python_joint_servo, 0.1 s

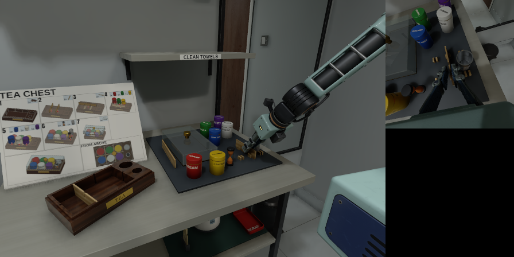R joints 51 69 47 120 25 -33 104, 584 -34 44, 62 11 -78, 17 -99 0, 13. Torso joints 437. Camera -45 353 393, 90 -24 -36, -26 -97 0
arm.servo_j([0.895, 1.202, 0.812, 2.095, 0.434, -0.570, 1.814])
arm.gripper.move(0.013)
torso.move(0.437)

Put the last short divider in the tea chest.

arm.servo_j([0.897, 1.202, 0.812, 2.093, 0.434, -0.567, 1.813])
arm.gripper.move(0.000)
